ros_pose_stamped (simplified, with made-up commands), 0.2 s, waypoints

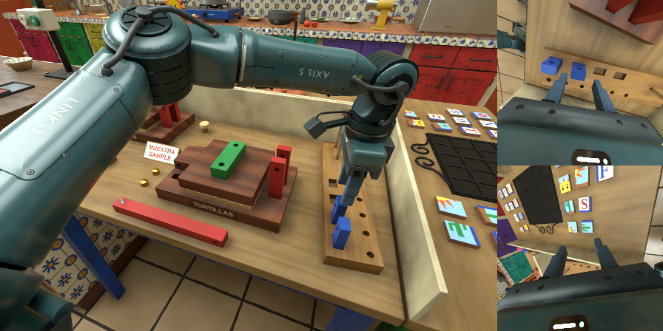R 447 -299 230, 51 -9 -85, -86 -8 -51, 52. L 484 -35 114, 0 0 -100, 99 12 0, 48. Base. Head 20 38. Camera 111 29 425, 74 27 -61, 34 -94 0
right_pose: {position: {x: 0.4470, y: -0.2992, z: 0.2298}, orientation: {x: -0.698, y: 0.664, z: -0.226, w: 0.148}}
right_gripper: {position: 0.0520}
left_pose: {position: {x: 0.4836, y: -0.0352, z: 0.1142}, orientation: {x: -0.662, y: -0.750, z: 0.001, w: 0.000}}
left_gripper: {position: 0.0478}
base: {forward: 0.0000, left: 0.0000, turn_left: 0.000}
head: {pan: 0.346, tilt: 0.659}

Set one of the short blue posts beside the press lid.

right_pose: {position: {x: 0.4468, y: -0.2988, z: 0.2295}, orientation: {x: -0.698, y: 0.664, z: -0.226, w: 0.148}}
left_pose: {position: {x: 0.4798, y: -0.0384, z: 0.0872}, orientation: {x: -0.663, y: -0.749, z: 0.000, w: -0.001}}
base: {forward: 0.0001, left: 0.0006, turn_left: 0.000}
head: {pan: 0.345, tilt: 0.659}
